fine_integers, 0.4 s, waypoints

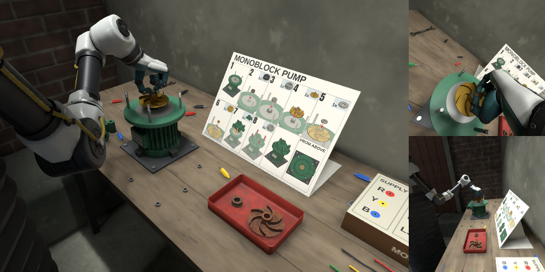R 492 -380 202, 0 0 -100, 59 -81 0, 2, tips 19 34 105, 19 58 108, 7 44 63, -10 41 57, -21 41 52. Base. Camera -315 -439 592, 82 -9 -57, -12 -99 -1
49183,-37979,20176,29871,9683,-9,201,1856,3431,10547,1878,5826,10789,677,4438,6319,-984,4133,5704,-2143,4106,5159,0,0,0

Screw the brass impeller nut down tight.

49193,-38047,20034,23851,20478,-62,906,1848,2968,10653,1772,6328,10778,678,4343,6471,-957,4072,5727,-2104,4087,5170,-6,15,14
